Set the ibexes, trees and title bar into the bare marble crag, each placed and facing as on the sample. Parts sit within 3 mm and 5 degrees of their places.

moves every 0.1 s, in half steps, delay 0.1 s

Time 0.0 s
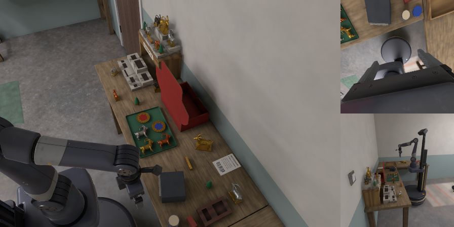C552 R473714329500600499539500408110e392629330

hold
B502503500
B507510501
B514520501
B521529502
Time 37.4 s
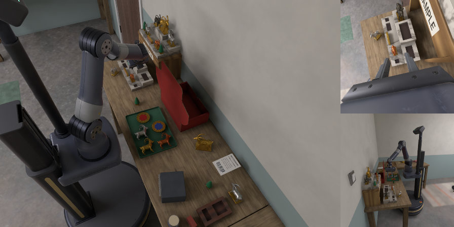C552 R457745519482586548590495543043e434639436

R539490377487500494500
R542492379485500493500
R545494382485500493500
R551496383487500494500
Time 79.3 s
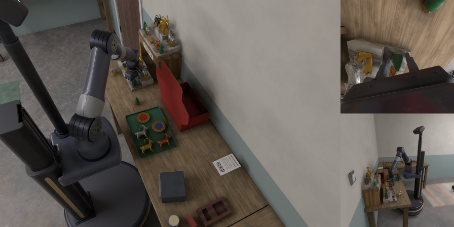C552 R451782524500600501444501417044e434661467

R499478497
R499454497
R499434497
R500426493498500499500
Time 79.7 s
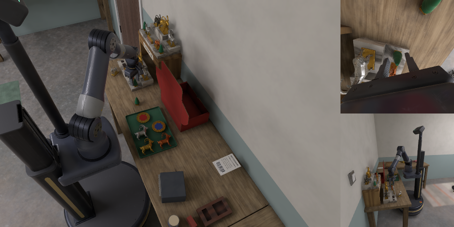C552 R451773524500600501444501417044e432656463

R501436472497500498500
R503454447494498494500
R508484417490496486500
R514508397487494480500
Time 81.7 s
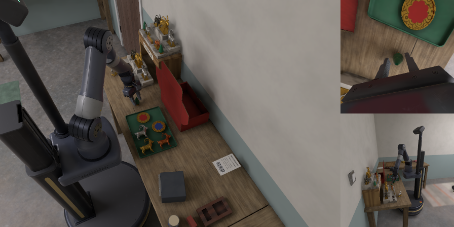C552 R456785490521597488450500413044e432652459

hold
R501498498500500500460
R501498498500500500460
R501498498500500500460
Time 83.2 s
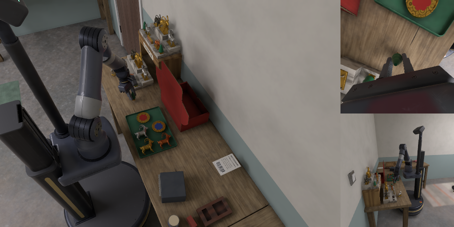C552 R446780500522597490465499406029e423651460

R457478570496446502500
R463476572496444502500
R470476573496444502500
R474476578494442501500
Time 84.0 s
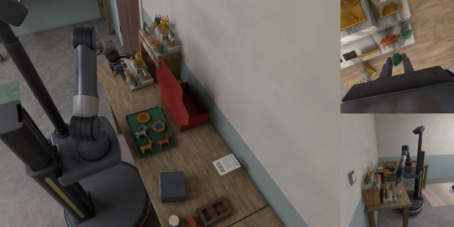C552 R433771534523597503547492412029e416658468

R487484582497444498500
R486486584497442498500
R486488584498442496500
R486494584498444496500
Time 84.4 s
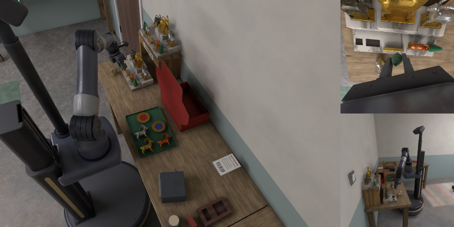C552 R430768552522597510579488440029e415667475

R486500581499444497500
R485504583499444497500
R480514582499450497500
R478526579499460497500
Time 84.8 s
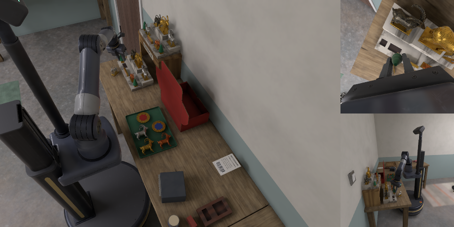C552 R426769571519597516596485477029e414681484

R480534556501476498500
R489532528501490498500
R496518509
hold
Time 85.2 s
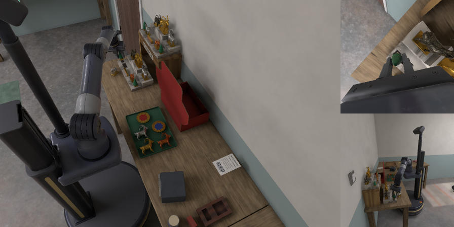C552 R423776581517597518598484493029e413695489

hold
hold
R503498495
R506500494
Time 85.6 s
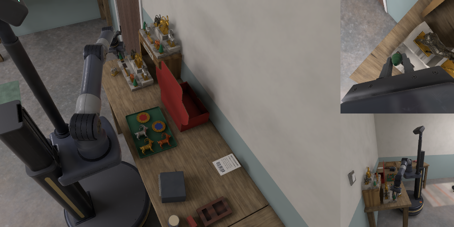C552 R423777581517597518598484493029e413694489

hold
R500500496
R500502496
R499502497
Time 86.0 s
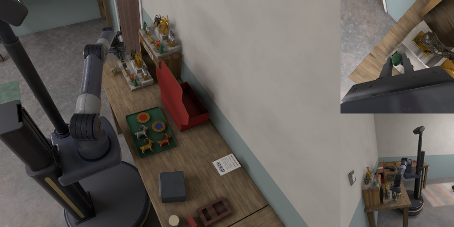C552 R424777581517597518598484493029e413694489

R501504498
R498506499
R496504500
R494502498502498501500
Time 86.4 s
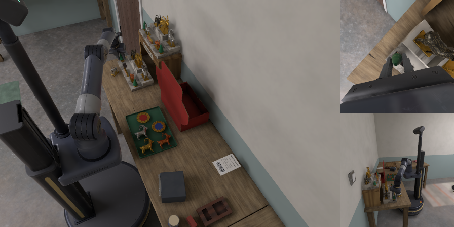C552 R423779581517597518598484493029e413695489

R498502499506500509500
R504504498508500517500
R505506496508500522500
R505508496507500519500
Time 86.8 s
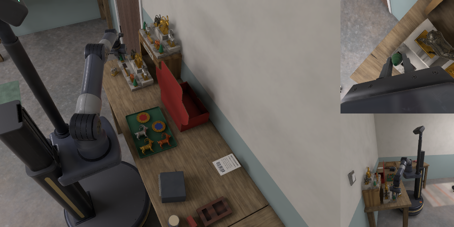C552 R423780581509597523599493492029e415693488

R503508495502500511500
hold
hold
R502500497
R501496498498498496500
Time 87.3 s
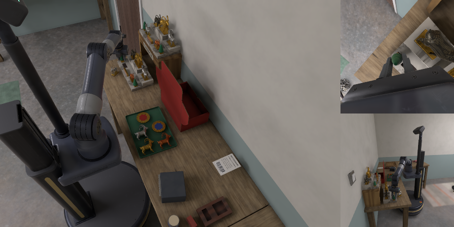C552 R424780581502597525600500492029e418691488

R501492498497498491500
R501490498495498482500
R501490498492500478500
R500494500494500480500
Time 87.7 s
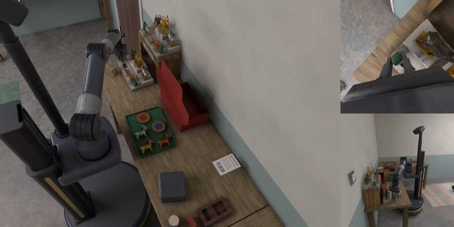C552 R424779581508597522600493494029e416692488

R501500498496500488500
R499504497
R497506498
R493504500502500501500
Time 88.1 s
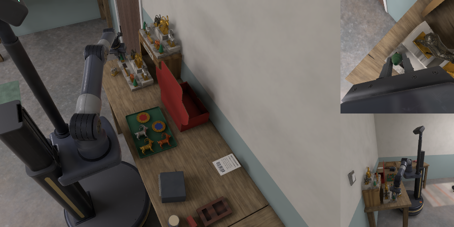C552 R424779581517597519598484494029e414695489

R497502501503500509500
R502502497507500519500
R502506497509500520500
R503506495507500519500
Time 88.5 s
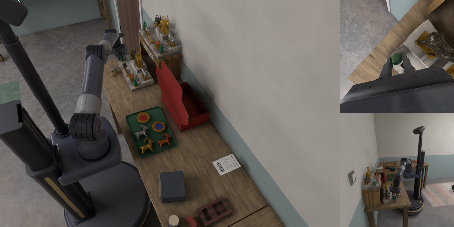C552 R424781581508597522600493494029e417693488

R502502497
hold
R501500498500500500500
hold
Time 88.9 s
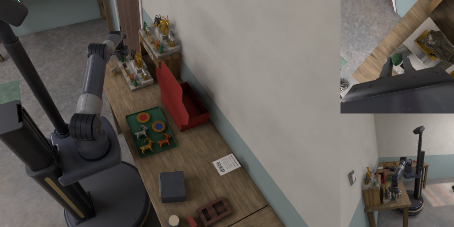C552 R424781581503597524600499493029e418692488

R501502498500500500515
hold
hold
hold
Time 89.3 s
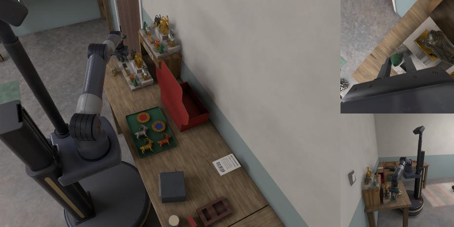C552 R424782581502597524600499494044e418693488

R499492497
R499474497
R499450497500500500491
R498424496
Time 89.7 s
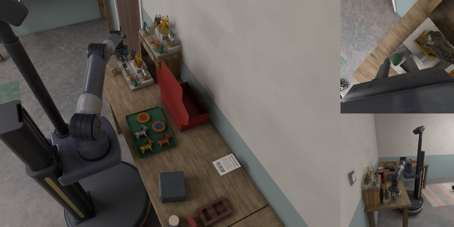C552 R424780581502597524600499493044e418691488

R497412491496504502500
R488430471490516505500
R480460449481528507500
R476490434476532508500
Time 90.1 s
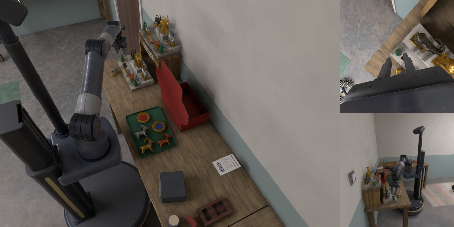C552 R423763577502598519599501485035e417681484

R476508430475534510500
R473516428475536513500
R472514429478534512500
R474514441484526511500
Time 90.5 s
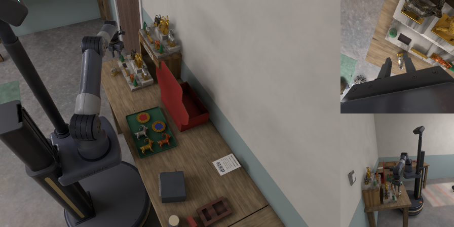C552 R417765562496600501591504459035e416676481

R479512455490516508500
R488508474
R497502491499502502500
hold
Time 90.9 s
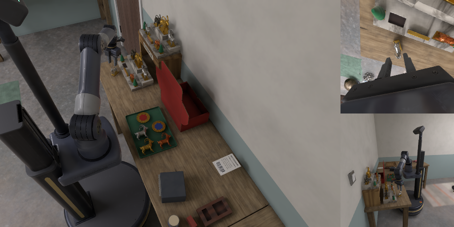C552 R413767555492600496586505450035e416673480

hold
R501514498
R502532501
R502548501500498500500
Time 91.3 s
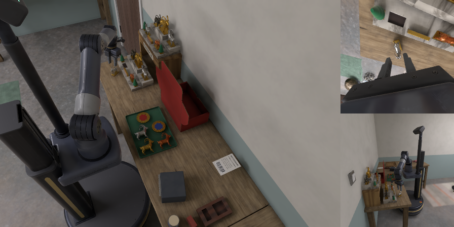C552 R414770555491600495586505450035e416676481

R499556502
R498550499
R498532499
R498514499
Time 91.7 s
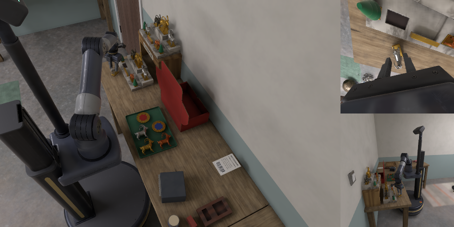C552 R413781555491600495587505450035e416681484

hold
hold
R501498498500500500465
hold
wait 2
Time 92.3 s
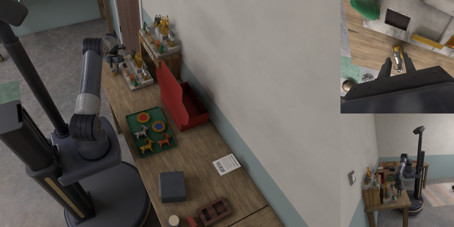C552 R413782555491600495587505450035e416682484

hold
hold
hold
hold
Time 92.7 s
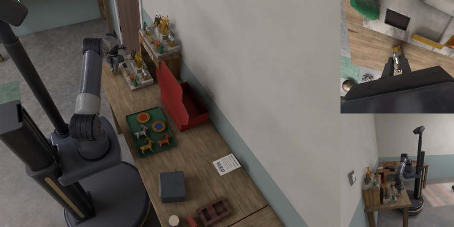C552 R413782555491600495587505450020e416682484

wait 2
R500482500499508502500
R501468503499520502500
R504464505501536503500
R507470507501550503500
